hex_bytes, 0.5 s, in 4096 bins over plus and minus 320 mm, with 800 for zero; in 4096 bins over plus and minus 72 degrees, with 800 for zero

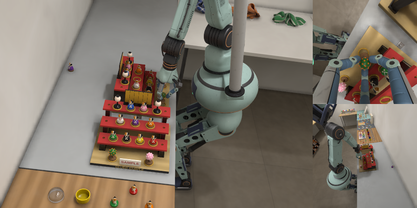R 144 997 1282, -5 100 -3, -100 -5 -3, 24, tips 0 -20 146, 17 10 146, -17 9 146. Base. Camera 1808, 7 63 77, 99 -11 0

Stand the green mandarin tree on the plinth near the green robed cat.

8137E783580E7FC7F4EFA8008067F680A800806800800800800800800
